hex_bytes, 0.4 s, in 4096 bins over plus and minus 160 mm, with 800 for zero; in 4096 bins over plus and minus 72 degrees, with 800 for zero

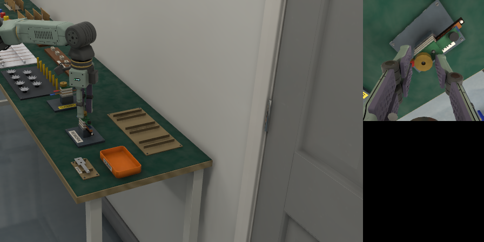R -266 773 1511, 0 100 0, -18 0 -98, 32. Camera 867, 3 47 88, 100 -6 0

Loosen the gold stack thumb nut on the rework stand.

8008008007FF807802E54
